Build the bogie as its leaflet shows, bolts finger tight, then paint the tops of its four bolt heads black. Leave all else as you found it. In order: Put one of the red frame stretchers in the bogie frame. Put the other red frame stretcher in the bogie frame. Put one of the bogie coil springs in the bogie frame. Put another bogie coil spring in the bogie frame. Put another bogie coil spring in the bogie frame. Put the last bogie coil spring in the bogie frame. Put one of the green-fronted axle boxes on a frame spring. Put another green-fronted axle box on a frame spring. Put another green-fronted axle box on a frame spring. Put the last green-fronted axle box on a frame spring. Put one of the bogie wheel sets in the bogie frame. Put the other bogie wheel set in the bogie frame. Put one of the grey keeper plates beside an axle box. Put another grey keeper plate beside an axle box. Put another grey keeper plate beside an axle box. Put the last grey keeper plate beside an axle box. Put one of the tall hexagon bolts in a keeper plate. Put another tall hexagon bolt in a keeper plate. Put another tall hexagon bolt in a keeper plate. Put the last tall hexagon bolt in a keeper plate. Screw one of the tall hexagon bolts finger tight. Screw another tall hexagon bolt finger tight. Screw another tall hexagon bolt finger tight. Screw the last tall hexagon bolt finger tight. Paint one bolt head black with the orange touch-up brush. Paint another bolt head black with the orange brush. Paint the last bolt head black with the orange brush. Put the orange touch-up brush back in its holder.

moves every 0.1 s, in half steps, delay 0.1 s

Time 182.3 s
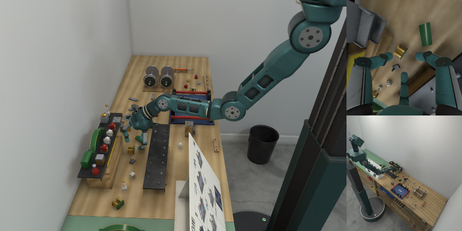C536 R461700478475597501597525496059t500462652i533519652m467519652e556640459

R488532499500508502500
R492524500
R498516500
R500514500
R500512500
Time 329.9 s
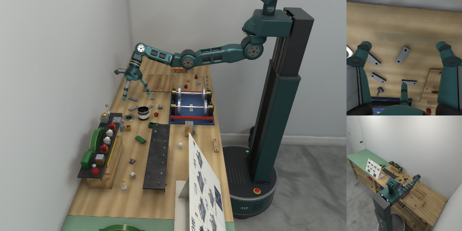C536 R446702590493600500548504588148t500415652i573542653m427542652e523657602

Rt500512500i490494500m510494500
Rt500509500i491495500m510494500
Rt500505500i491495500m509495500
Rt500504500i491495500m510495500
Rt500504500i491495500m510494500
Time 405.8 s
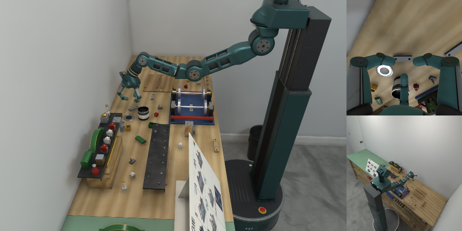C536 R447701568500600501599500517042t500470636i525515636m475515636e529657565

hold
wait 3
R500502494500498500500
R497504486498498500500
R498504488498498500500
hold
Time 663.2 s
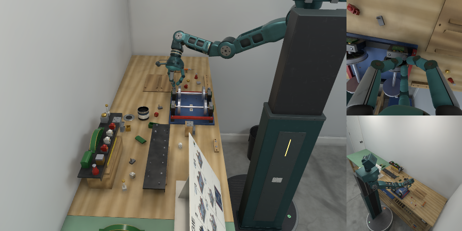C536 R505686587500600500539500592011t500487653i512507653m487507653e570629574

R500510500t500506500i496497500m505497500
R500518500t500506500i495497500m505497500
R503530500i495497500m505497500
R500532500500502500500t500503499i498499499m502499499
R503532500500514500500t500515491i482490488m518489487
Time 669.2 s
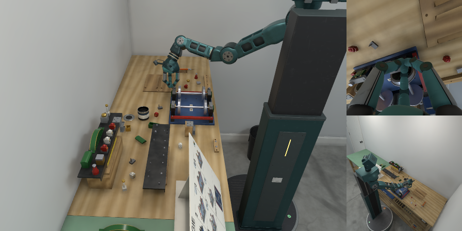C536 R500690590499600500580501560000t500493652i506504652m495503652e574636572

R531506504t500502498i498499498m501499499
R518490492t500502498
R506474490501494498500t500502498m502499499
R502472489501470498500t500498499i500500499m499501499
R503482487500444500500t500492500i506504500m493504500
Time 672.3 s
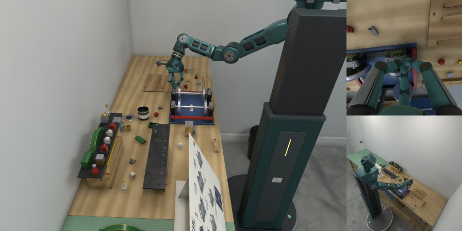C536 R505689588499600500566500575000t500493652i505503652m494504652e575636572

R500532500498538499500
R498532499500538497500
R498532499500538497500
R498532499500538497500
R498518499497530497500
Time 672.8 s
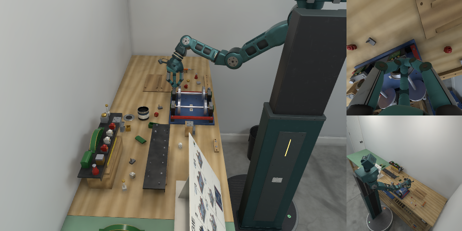C536 R505689588499600501588501547000t500493652i505503652m494504652e579642568

R498496499497516497500
R498484499500482497500t500529478i465480465m536479465
R500482500501436498500t500515489i480488483m521488483
R500482500500402503500t500497498i501500497m500500497
R500484500497390503500t500490501i509505500m492505500
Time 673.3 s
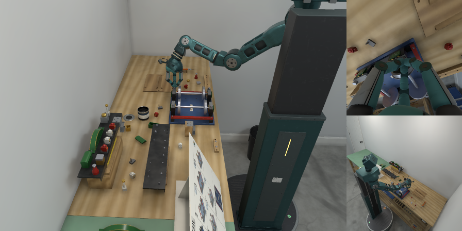C536 R505689588502600500584498555000t500493652i506503652m494504653e578641569

R501494498497412500500
R499494502500454500500
R499494502500486500500
hold
hold
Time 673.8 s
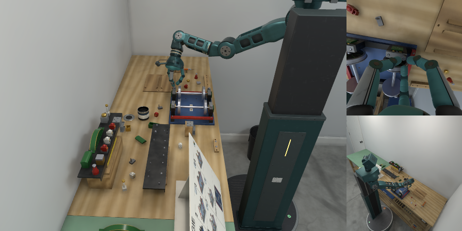C536 R504686588500600500538500592016t500483653i514508652m486508652e570629574

hold
R500500500
hold
hold
hold
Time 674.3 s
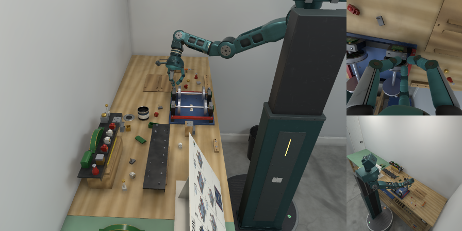C536 R504685588500600500539500592016t500483653i514508653m486508653e570629574

R501480498
R501464498
R500470500
hold
hold
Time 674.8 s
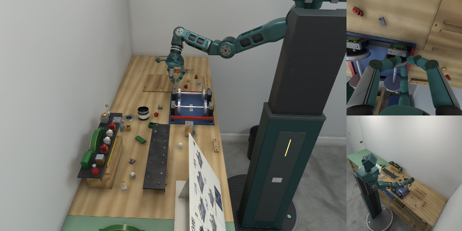C536 R505680588500600500539500592016t500483653i514508653m486508653e570629574

R500500500
Rt500499500i501500500m499501500
Rt500490503i509505503m491505503
Rt500469506i527516506m472516506
Rt500449503i546526503m454526503
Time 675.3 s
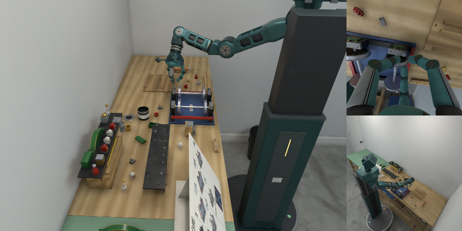C536 R505680588500600500539500592040t500471656i524514656m476514656e570629574

Rt500448497i548528497m452528497
Rt500464494i534520494m466519494
Rt500480495
hold
hold
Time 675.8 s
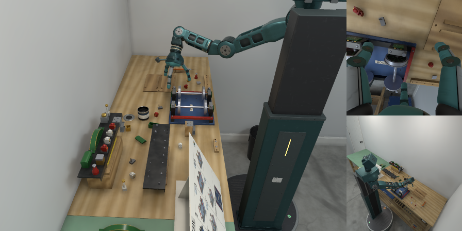C536 R504680588500600500539500592148t500415653i572542653m428542653e570629574

Rt500500499
Rt500502500 B501500500
B508500500
B522500501
B537500501
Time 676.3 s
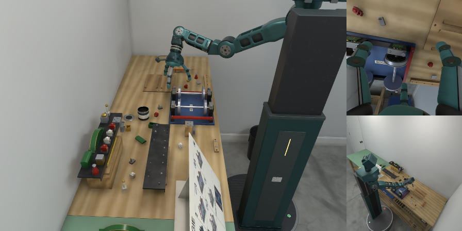C536 R505680589500600501539499592148t500416652i573542653m427542653e570629575

B550500502
B559500502
B564500503
B564500503
B559500503
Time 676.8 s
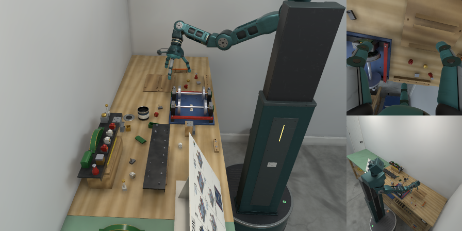C536 R506681617500600500538500592148t500416652i573542653m427542653e571629600

B551500502
B540500502
B525500501
hold
hold
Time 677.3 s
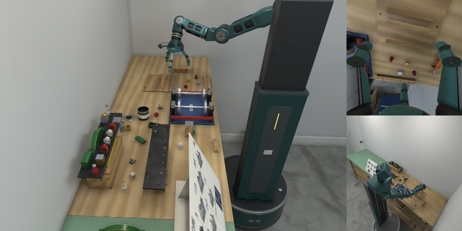C536 R506681637500600500538500593148t500416652i573542653m427542653e572629623

hold
hold
hold
hold
hold
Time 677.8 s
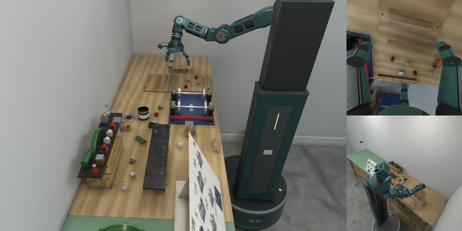C536 R506680636500600500538500593148t500416652i573542653m427542653e572629623

hold
hold
hold
hold
R500506503
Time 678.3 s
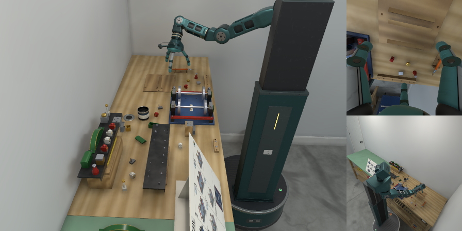C536 R506680636500600500538500593148t500416652i573542653m427542653e572629623

R501518501e500518500
R501534499e500536500
R501548499e500548500
R500554500e500546500
R499552501e500544500
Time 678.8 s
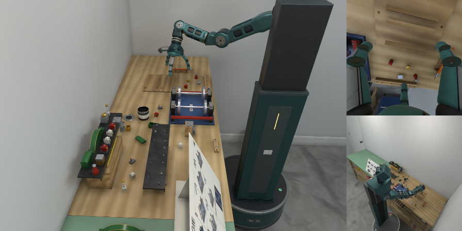C536 R506688636500600500538500593148t500416652i573542653m427542653e572635623

R499546501e500544500
R500542500e500544500
R501542499e500544500
R500534500e500542500
R500520500e499534501
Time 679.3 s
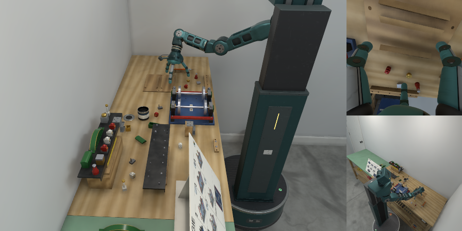C536 R506700636500600500538500593148t500416652i573542653m427542653e572646623

hold
hold
hold
hold
R500498500500500503500t500501500
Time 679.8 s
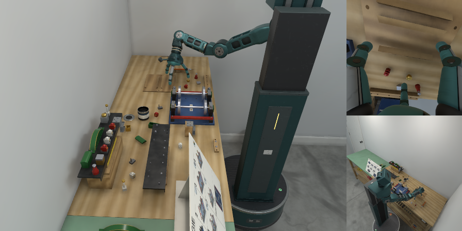C536 R506702636500600500538500593148t500416652i573542653m427542653e572650623

R501482501505496515500t500506500i495497500m505497500
R504464504512488529500t500512500i490494500m510494500
R512460511522470544500t500511500
R515466519533452553500t500509500i491495499m508495499
R514482523544444553500t500506499i491495499m509495499
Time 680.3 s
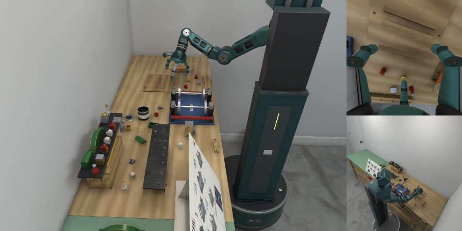C536 R507694638471595511520494598126t500429653i562536653m438536653e582663621

R511494526551442548500t500504500i491495500m509495500
R510502528559444539500t500505500i490494500m510494500
R512504529565444532500t500507500i489494500m510494500
R510504531571446520500t500508500i490494500m510494500
R512502532573448509500t500508500i490494500m510494500
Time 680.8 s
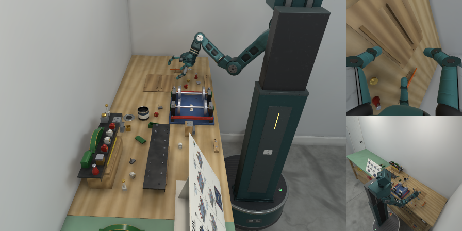C536 R509693645435570528484451586099t500438652i548528652m452528653e594674616

R509502535575448494500t500508500i490494496m510494497
R509502535575450482500t500508500i490494492m510494493
R508500536574450472500t500508500i490494488m510494488
R509500535570452466500t500510498i489494488m511494487
R508500536566452460500t500512493i490494492m510494491
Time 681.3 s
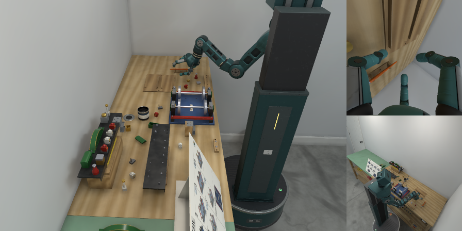C536 R511693655426557536449418525065t500450652i531518643m468518643e597677612

R508498536561452453500t500512490i491495496m509495496
R508496536551450443500t500512487i498499499m502499499
R506498535540448437500t500511490i497498499m503498499
R505496534532444435500t500509495
R505498534525442433500t500507499
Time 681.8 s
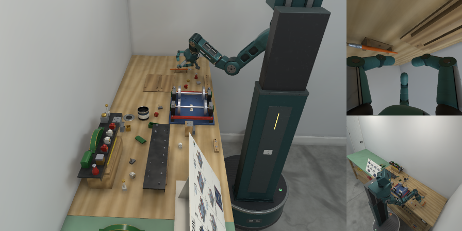C536 R514693664443575532420458457036t500471637i522513637m478513636e587670614

R506498535518438435500t500496503i496498498m504498498
R506498535514434437500t500502499i488493493m512493493
R506498535507430442500i500500501m500500501
R505498534500428443500i504502502
R506498535493424448500
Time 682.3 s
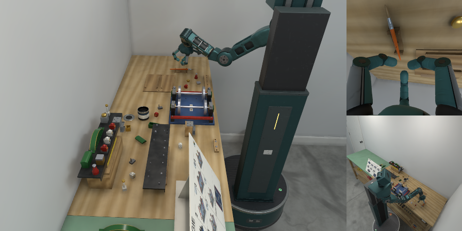C536 R516693673476596515449501414028t500475636i518510635m482510635e577658621

R506498532488426454500
R506500527487440464500m499501500
R504498520489456477500
R502500510494476489500
hold
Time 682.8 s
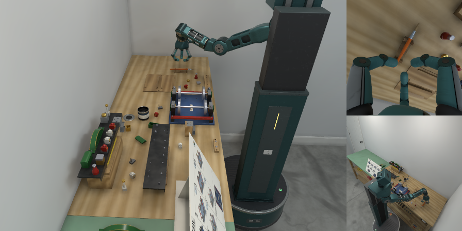C536 R518693679500600500493500400032t500475636i521512636m479512637e573648628

hold
hold
hold
hold
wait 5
R500526500
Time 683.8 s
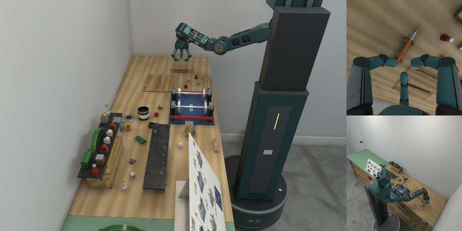C536 R517693678500600500495500400032t500475636i521512636m479512636e573648628

R500552500
R501570499
R499566499
R499554499
R499538499
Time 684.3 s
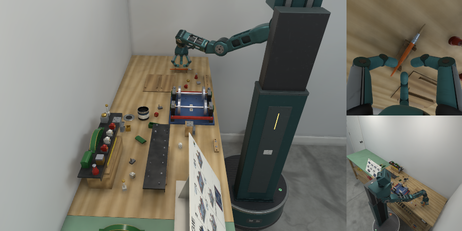C536 R517707678500600500495500400032t500475636i521512636m479512636e574649628

R500524500
R500516500
hold
hold
hold
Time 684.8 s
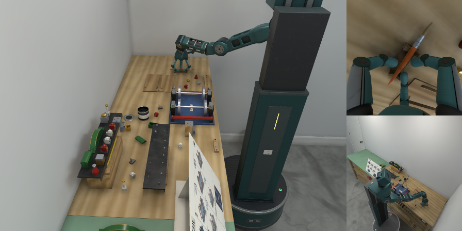C536 R517712678500600500495500400032t500475636i521512636m479512636e573649628

Rt500505500i496498500m504497500
hold
Rt500505500i496498500m504497500
Rt500503500i496498500m504497500
Rt500503500i496498500m504497500
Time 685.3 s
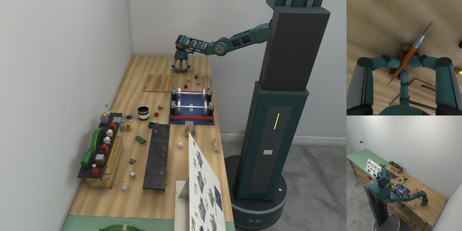C536 R517712678500600500495500400022t500481636i517510636m483510637e574649628

Rt500503500i496498500m504497500
Rt500504500i496498500m505497500
Rt500504500i496498500m504497500
Rt500499500i496498500m505497500
Ri496497500m505497499
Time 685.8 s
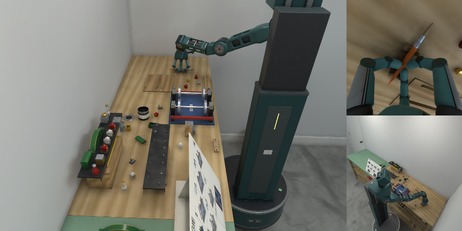C536 R517711678500600500495500400011t500484637i512507637m490506637e574649628

Ri495497500m505497499
Ri495497500m505497499
Ri495497500
Rt500502500i499499499m502499499
Rt500504498i496498496m504498496
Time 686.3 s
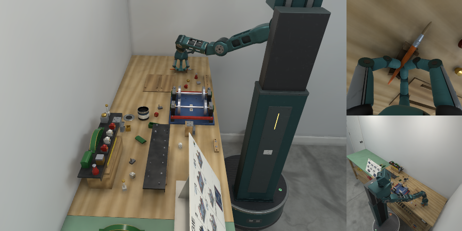C536 R517711678500600500495500400006t500482637i508504638m493504638e573649628

Rt500505498i495497495m506497495
hold
Rt500505498i494497496
hold
hold
R501494501
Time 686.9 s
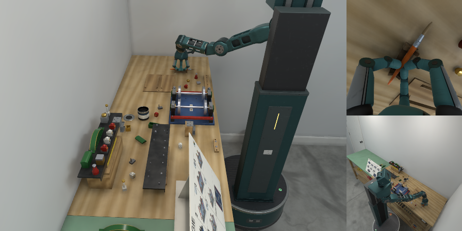C536 R517711678500600500495500400005t500484636i508504637m493504637e574649628

R501486501
R500480500
R498478496
R492468479496496502500
R484460458492490506500
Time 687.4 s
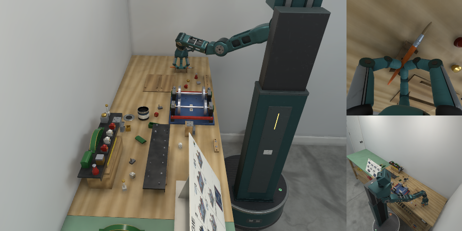C536 R517707678500600500495500400005t500484636i508504637m493504637e574649628

R474462431489486512500
R467472408487482515500
R462478396484478515500
R459480393485478516500
R460480395484478518500
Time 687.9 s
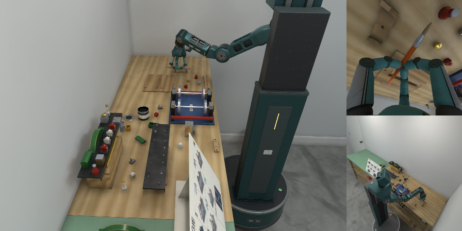C536 R508699654488599488512489401005t500484636i508504637m493504637e575657619

R460482395485478519500
R460480397485478519500
R459480396487480521500
R459478396487480521500
R460480395487480521500
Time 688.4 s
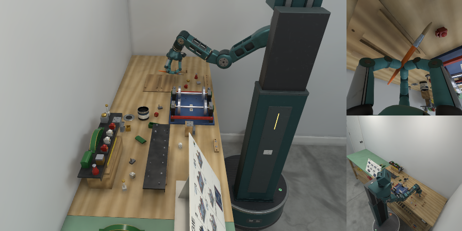C536 R497694627475593473533482407005t500484636i508504637m493504637e576661609

R460480395488480522500
R462480396488480522500
R462480396490482523500
R459480396490484523500
R457480395490484523500
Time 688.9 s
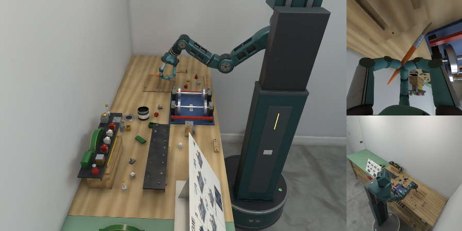C536 R486688600464584460551482416005t500484636i508504637m493504637e576664600

R459480393489484525500
R460480395489486525500
R462482396490486523500
R462480396491488525500
R459480396491488525500
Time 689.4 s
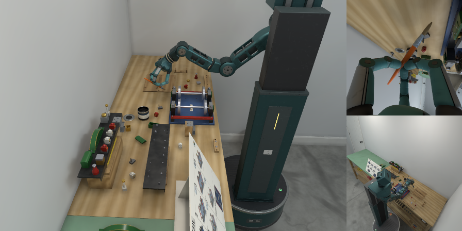C536 R476684575455573449564487424005t500484636i508504637m493504637e575664593

R459480396491490525500
R459480396491490525500
R460482395490490526500
R462482399490492523500
R470488419491494519500
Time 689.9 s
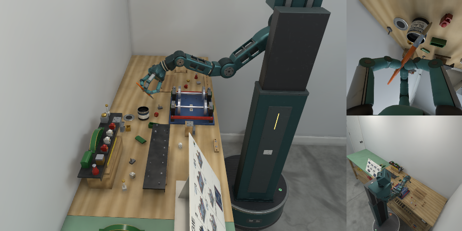C536 R464678546445556438573497432005t500484636i508504637m493504637e572659580

R480496444495496514500
R491500474
hold
hold
hold
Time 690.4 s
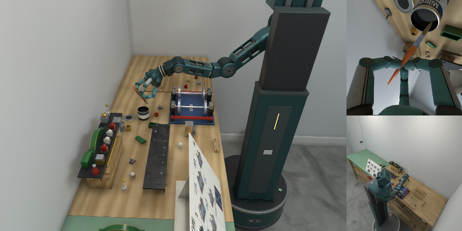C536 R462677538443551436574500433005t500484636i508504637m493504637e572657577

hold
hold
R499500501
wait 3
R493502493497500503500
R484506485496502504500
R480506480495502506500
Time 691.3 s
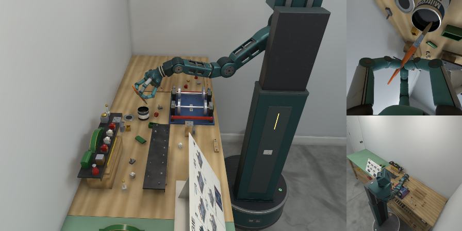C536 R460677537442550436574500433005t500484636i508504637m493504637e571657577

R482508481496500504500
R489520488497500503500
R497532495
R501540499
R500538500
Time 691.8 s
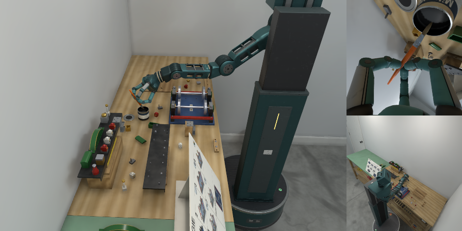C536 R457683534440547435574500432005t500484636i508504637m493504637e569653575

R500528500
R501518501
hold
hold
R500500500
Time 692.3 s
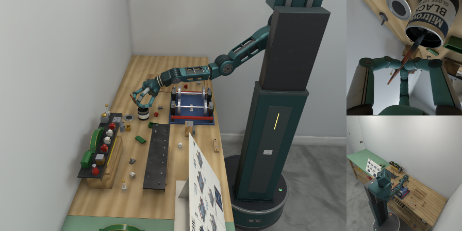C536 R457688534440547435574500432005t500484636i508504637m493504637e569653575

hold
hold
R500498500
hold
hold
